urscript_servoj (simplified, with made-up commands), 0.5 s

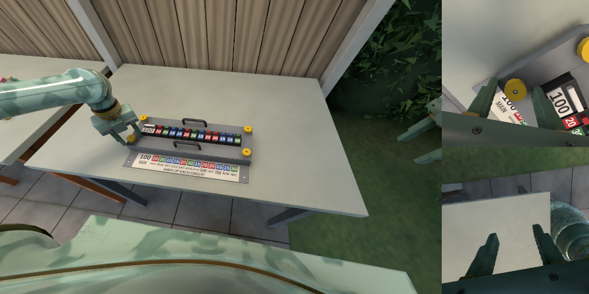R joints 99 80 -79 116 -129 127 75, 392 -399 209, 0 1 -100, -99 -11 0, 51. L joints 95 75 -101 112 113 -93 -68, 411 384 61, -2 0 -100, 72 -70 -1, 51. Torso joints 327. Base. Head 9 56. Camera 140 11 490, 55 9 -83, 15 -99 0
right: servoj([1.7364, 1.3992, -1.3712, 2.0230, -2.2446, 2.2160, 1.3118])
right: rq_move(138)
left: servoj([1.6504, 1.3033, -1.7646, 1.9569, 1.9695, -1.6318, -1.1892])
left: rq_move(137)
set_torso([0.327])
set_base([0.000, 0.000, 0.0000])
set_head([0.1547, 0.9829])

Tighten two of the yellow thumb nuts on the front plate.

right: servoj([1.7182, 1.2761, -1.3902, 2.0979, -2.2113, 2.1549, 0.9653])
left: servoj([1.7279, 1.3223, -1.7394, 1.9797, 2.0696, -1.7376, -0.8633])
set_base([0.000, 0.000, 0.0002])
set_head([0.1521, 0.9824])
